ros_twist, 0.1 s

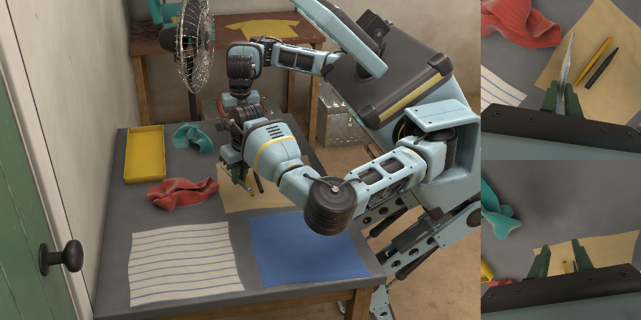R 482 -173 858, -1 0 -100, -100 0 1, 40. L 534 76 841, 8 -21 -97, -92 -39 1, 14. Base. Camera 692 1115 1554, -13 -84 -53, -99 17 -2

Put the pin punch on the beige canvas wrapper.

right_twist: {linear: {x: 0.000, y: 0.000, z: 0.000}, angular: {x: 0.00, y: 0.00, z: 0.00}}
right_gripper: {position: 0.040}
left_twist: {linear: {x: -0.078, y: -0.073, z: -0.026}, angular: {x: -0.04, y: -0.02, z: -0.57}}
left_gripper: {position: 0.010}
cmd_vel: {linear: {x: 0.000, y: 0.000}, angular: {z: 0.00}}
